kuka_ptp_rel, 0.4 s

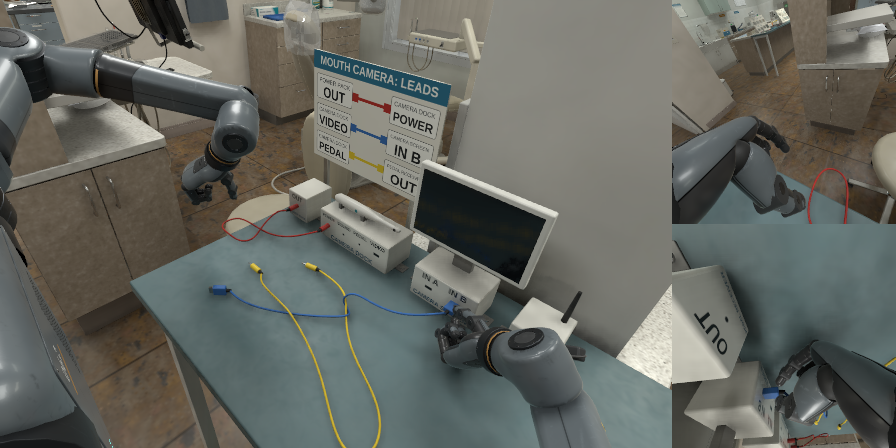R joints 49 67 -67 83 -49 39 -46, 646 -145 52, 63 77 -11, -31 12 -94, 1, tips 14 36 122, 25 63 125, 6 44 67, -13 40 60. L joints 93 86 -97 106 -96 105 2, 463 374 131, 30 20 -93, 76 -64 11, 39, tips 17 -7 124, 27 -81 125, 6 -44 75, -13 -40 67. Torso joints 625. Base. Camera 160 -329 586, 56 58 -59, 74 -68 3

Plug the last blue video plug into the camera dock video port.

R: PTP_REL {A1 -1.94, A2 13.96, A3 2.99, A4 14.57, A5 2.53, A6 -0.01, A7 3.18}
R: GRIP(9.8)
R: SET_thumb({thumb_x 3.2, thumb_y -2.0, thumb_z 0.7})
R: SET_index({index_x 0.4, index_y -0.7, index_z 0.2})
R: SET_middle({middle_x 0.0, middle_y -0.2, middle_z 6.6})
R: SET_ring({ring_x 0.0, ring_y -0.1, ring_z 5.7})
L: PTP_REL {A1 -2.74, A2 -8.36, A3 1.04, A4 -6.86, A5 9.61, A6 2.64, A7 26.80}
L: GRIP(18.9)
L: SET_thumb({thumb_x 0.0, thumb_y -10.3, thumb_z 0.0})
L: SET_index({index_x -0.4, index_y 9.4, index_z 0.0})
SET_torso({t1 0.8})
SET_base({forward -0.1, left 0.0, turn_left -0.05})
